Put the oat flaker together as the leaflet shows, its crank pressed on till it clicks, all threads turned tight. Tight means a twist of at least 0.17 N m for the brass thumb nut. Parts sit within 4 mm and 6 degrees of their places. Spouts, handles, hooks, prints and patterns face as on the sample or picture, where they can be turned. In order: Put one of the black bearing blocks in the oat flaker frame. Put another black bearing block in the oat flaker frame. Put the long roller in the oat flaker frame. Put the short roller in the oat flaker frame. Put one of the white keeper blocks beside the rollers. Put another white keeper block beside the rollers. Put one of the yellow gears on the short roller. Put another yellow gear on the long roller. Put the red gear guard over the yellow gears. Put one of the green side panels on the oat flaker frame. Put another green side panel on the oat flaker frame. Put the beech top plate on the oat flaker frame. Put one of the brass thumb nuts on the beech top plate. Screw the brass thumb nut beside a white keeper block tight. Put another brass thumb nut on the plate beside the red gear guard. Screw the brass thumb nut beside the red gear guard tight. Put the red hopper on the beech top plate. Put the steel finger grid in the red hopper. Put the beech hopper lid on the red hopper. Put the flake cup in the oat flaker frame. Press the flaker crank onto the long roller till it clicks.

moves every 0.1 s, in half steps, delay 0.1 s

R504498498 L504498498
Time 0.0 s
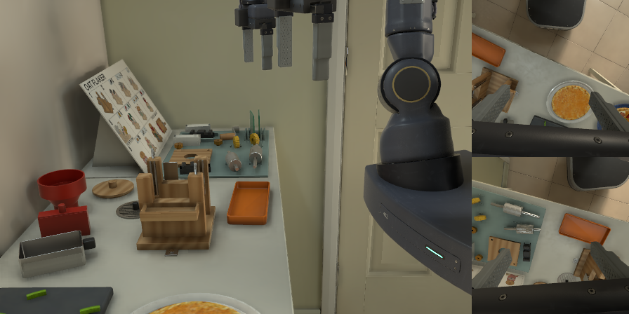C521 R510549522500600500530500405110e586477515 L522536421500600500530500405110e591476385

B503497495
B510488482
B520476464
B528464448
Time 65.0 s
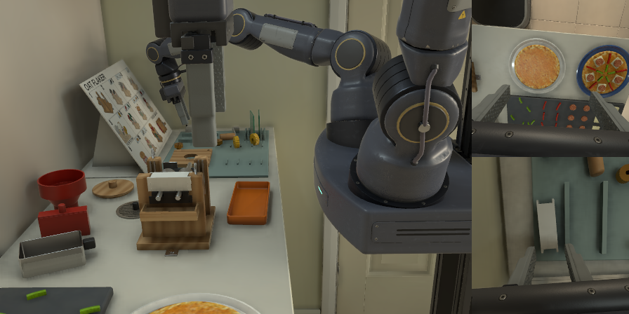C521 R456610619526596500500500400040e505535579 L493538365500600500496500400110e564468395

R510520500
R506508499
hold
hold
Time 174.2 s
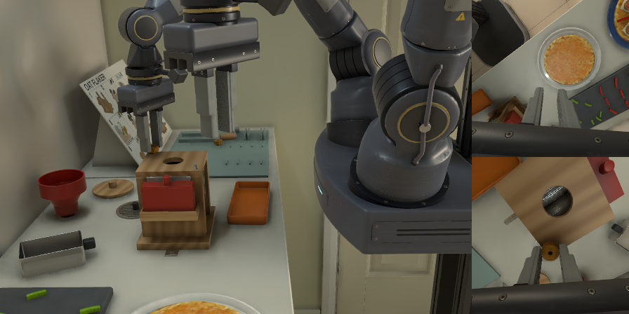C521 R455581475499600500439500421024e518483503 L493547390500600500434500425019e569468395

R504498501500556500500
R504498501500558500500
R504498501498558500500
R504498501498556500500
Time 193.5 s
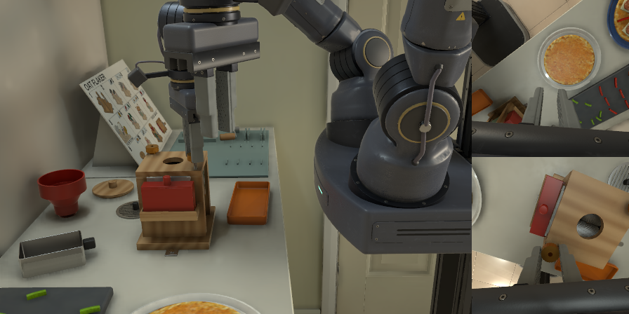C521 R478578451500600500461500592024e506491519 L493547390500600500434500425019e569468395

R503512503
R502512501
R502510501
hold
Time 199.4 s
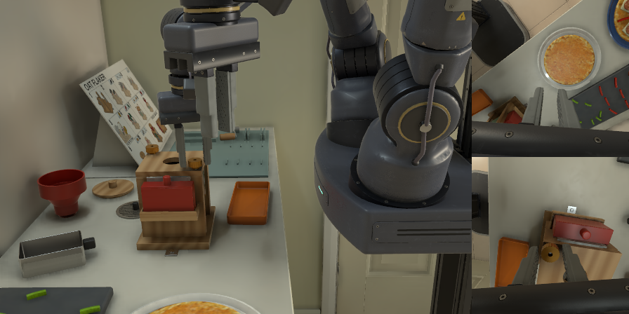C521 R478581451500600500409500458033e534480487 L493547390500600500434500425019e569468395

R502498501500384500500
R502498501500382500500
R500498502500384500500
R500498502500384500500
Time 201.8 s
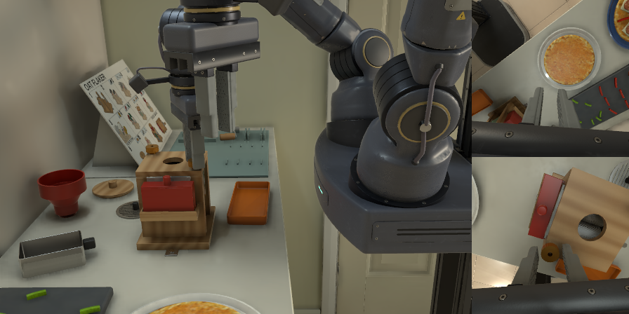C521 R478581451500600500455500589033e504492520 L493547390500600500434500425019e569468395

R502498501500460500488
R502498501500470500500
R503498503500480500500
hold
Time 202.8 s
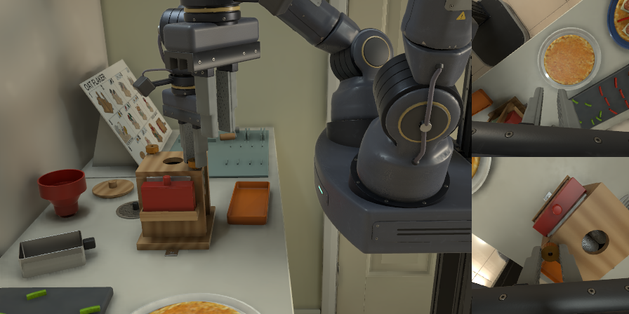C521 R479581452500600500432500573024e503494521 L493547390500600500434500425019e569468395

R500500502498550500500
R500500502500580500500
R500500502500604500500
R500500502500614500500
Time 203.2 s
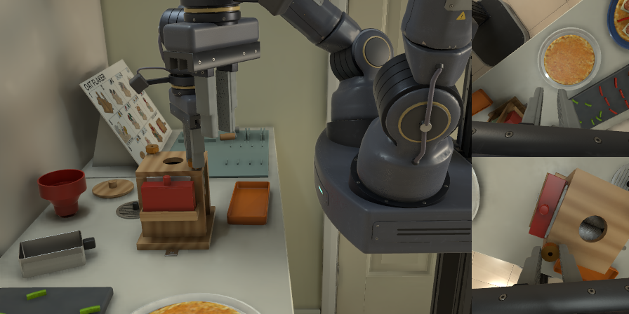C521 R479581451500600500476500597024e506491518 L493547390500600500434500425019e569468395

R500500502500620500500
R500500502500618500500
R500498502500618500500
R501498504500618500500
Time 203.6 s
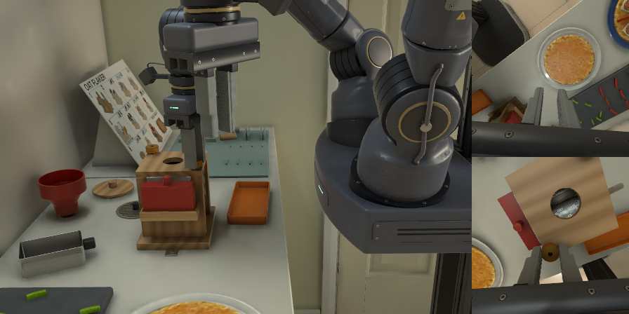C521 R479581451500600499556500583024e510486514 L493547390500600500434500425019e568468395

R501498504500618500500
R501498504500618500500
R501498504500620500500
R501498504500618500500
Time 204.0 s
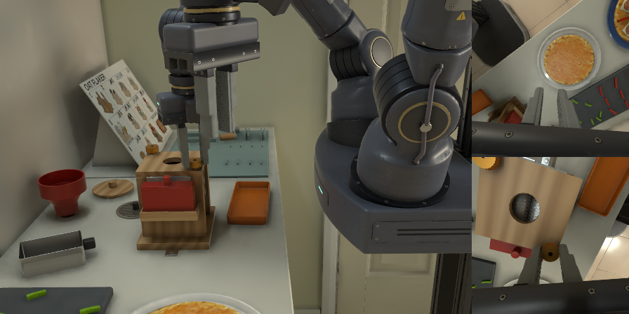C521 R478581451500600499599500514024e516483509 L493547389500600500434500425019e569468395

R503498503500618500500
R503498503500616500500
R503498503500618500500e530490464
R503498503500618498500
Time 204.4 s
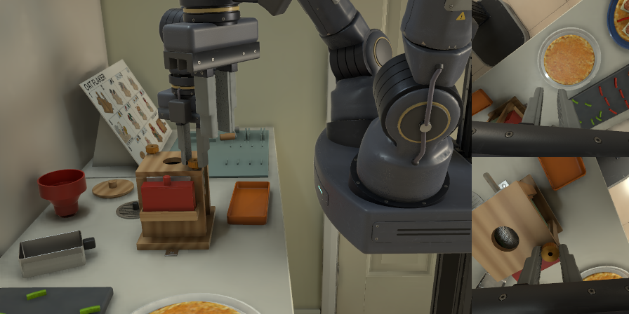C521 R478581451499600499576500435024e522480503 L493547390500600500434500425019e569468395

R503498503500616498500
R503498503500616498500
R503498503500618500500
R503498503500618500500
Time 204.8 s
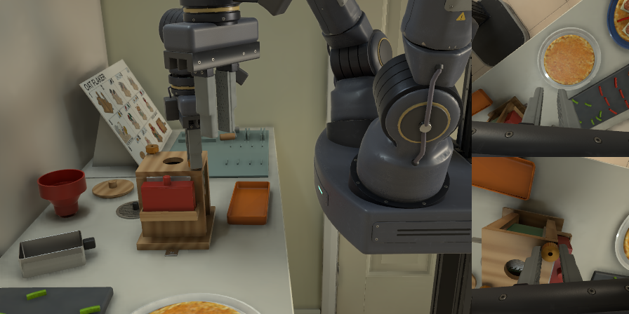C521 R478581451500600500503500400024e527479496 L493547390500600500434500425019e569468395

R503498503500616500500
R503498503500618500500
R502498501500618500500
R502498501500614500500
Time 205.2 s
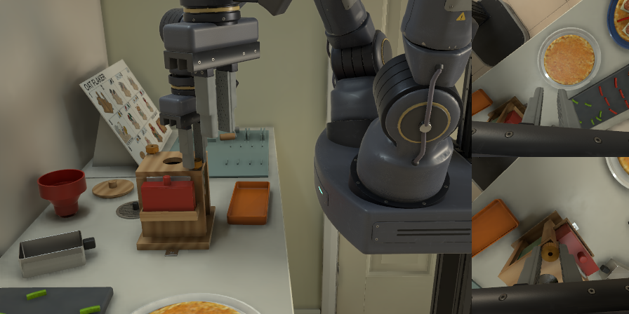C521 R478581452500600500428500431024e533479489 L493547390500600500434500425019e569468395

R502498501500616500500
R502498501500616500500
R502498501500616500500e531512458
R502498501500604500500
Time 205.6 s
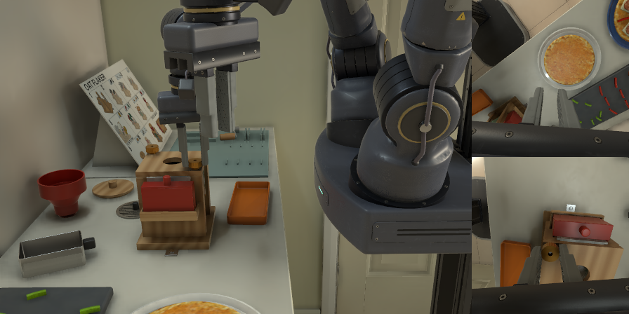C521 R478581452500600500400500507024e539481481 L493547390500600500434500425019e569468395

R502498501500588500500
R502498501498570500500
R502498501498552500500
R502498501500542500500
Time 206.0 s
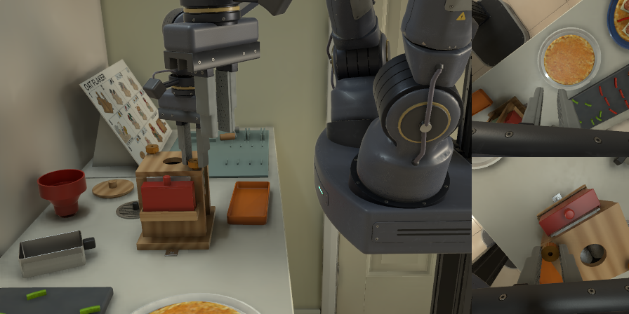C521 R479581452500600500417500555024e542483476 L493547390500600500434500425019e569468395

R502498501500540500510
R502498501500530500509
R500498502500520500500
hold
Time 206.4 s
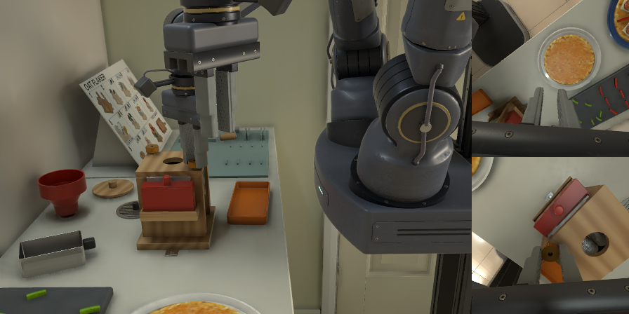C521 R478581451500600500431500573033e544484474 L493547390500600500434500425019e569468395

hold
hold
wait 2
R502498501500476500500
R502498501500450500500
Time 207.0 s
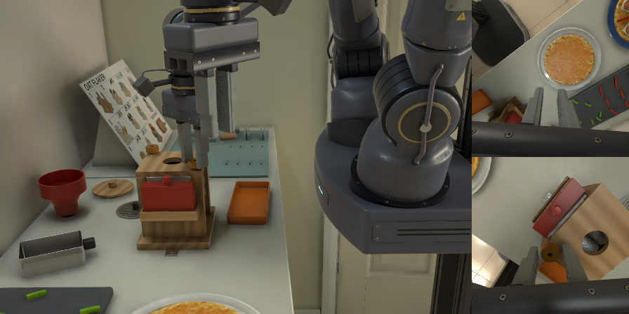C521 R478581451500600500428500569033e543484475 L493547390500600500434500425019e569468395

R503498503500420500500
R503498503500398500500
R502498501500384500500
R502498501500384500500
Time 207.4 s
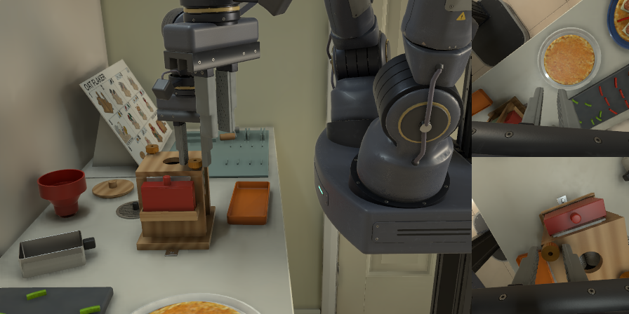C521 R479581452500600500400500509033e539481481 L493547390500600500434500425019e569468395

R500498502500384502500
R500498502498382500500
R502500501500382500500
R502498501500384500500
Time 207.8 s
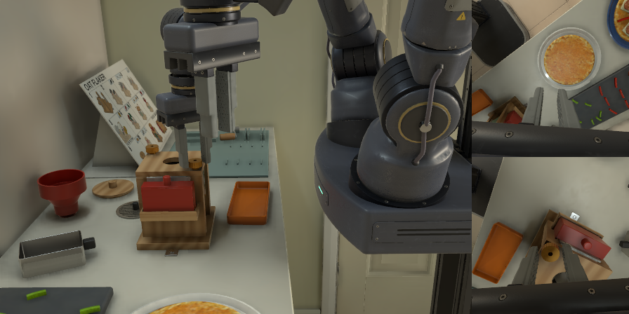C521 R478581452500600500427500432033e533479489 L493547390500600500434500425019e569468395

R502498501500386500500
R502498501500384500500
R503500503500382500500
R503500503500384500500e478502528
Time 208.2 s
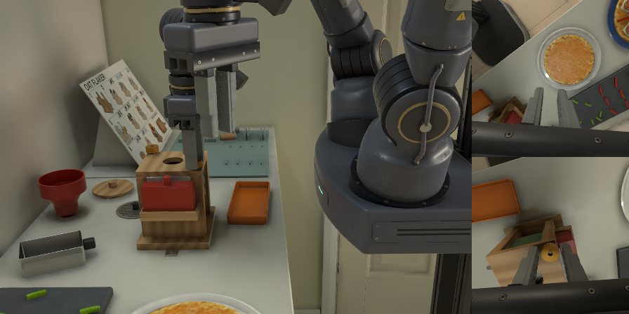C521 R479581451500600500502500400033e527479496 L493547390500600500434500425019e569468395

R500498502500386502500
R502498501500382502500
R502498501500384500500
R502498501500384500500
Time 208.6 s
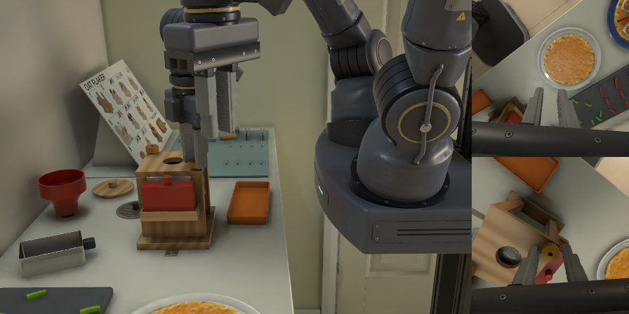C521 R479581452499600500575500434033e522480502 L493547390500600500434500425019e569468395

R500498502500384500500
R502500501500384500500
R502500501500382502500
R503500503500382502500
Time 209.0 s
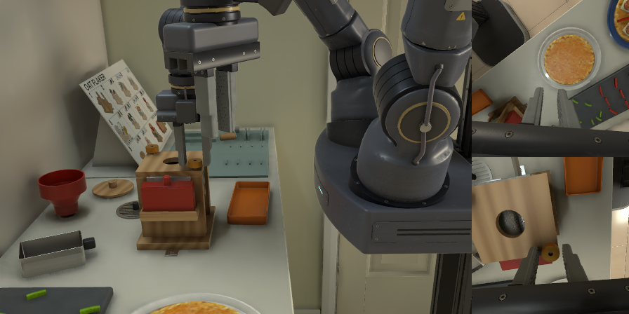C521 R478581451500600499599501511033e516483508 L493547390500600500434500425019e569468395

R503498503500384500500
R502498501500384500500
R502498501500384502500
R502500501500382502500
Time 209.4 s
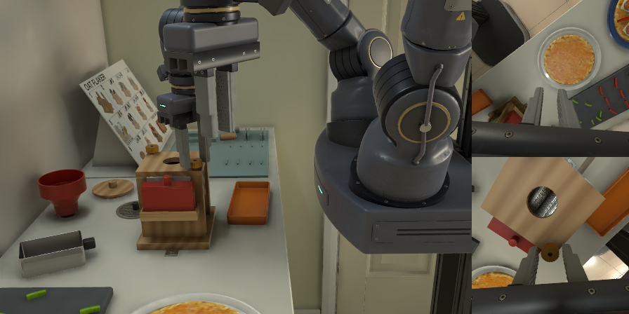C521 R478581451500600499559501581033e511486514 L493547390500600500434500425019e569468395

R502500501500384500500
R500498502500386500500
R500498502500396502500
R502498501500412502500
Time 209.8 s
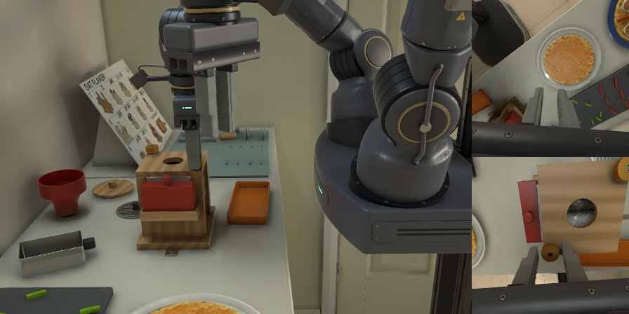C521 R478581451499600500483500599033e506490518 L493547390500600500434500425019e569468395

R503500503500434500500
R501500504500450500500
R502498501500456500500
R502498501500460500487
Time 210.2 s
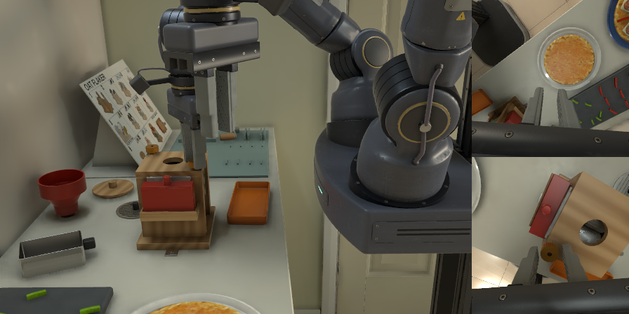C521 R478581452500600500445500583033e504493520 L493547390500600500434500425019e569468395

R502498501500470500500
R502500501500482500500
R502498501500490500500
hold
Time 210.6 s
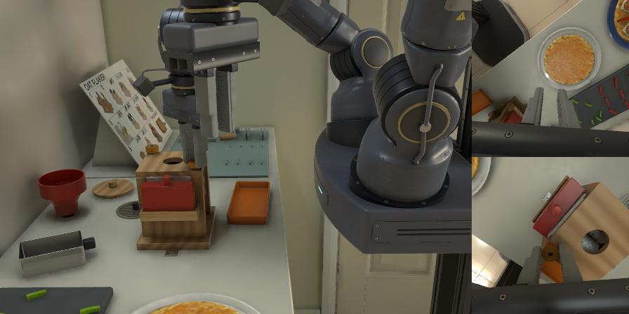C521 R478581451500600500432500573024e503494521 L493547390500600500434500425019e569468395

hold
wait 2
R502500501500524500500
R502500501500552500500
R502500501500582500500
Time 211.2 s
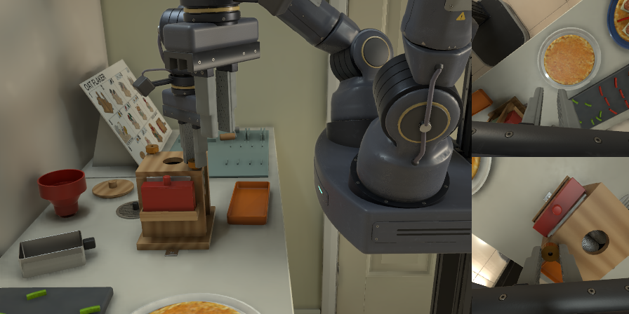C521 R478581451500600500440500580024e504493520 L493547390500600500434500425019e569468395

R502500501500602500500
R502500501500612500500
R502498501500616500500
R502498501500614500500
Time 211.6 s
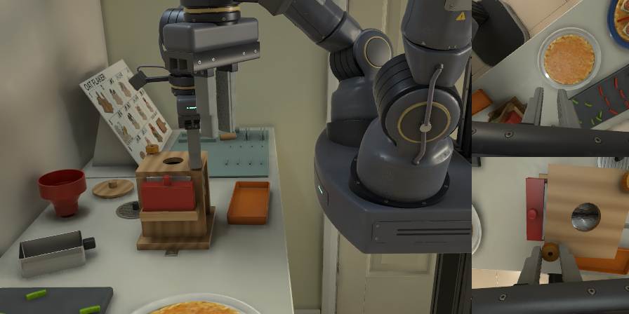C521 R478581451500600500509500600024e508488516 L493547390500600500434500425019e569468395

R503498503498616500500
R503498503498616500500
R503498503500618500500
R503498503500618500500
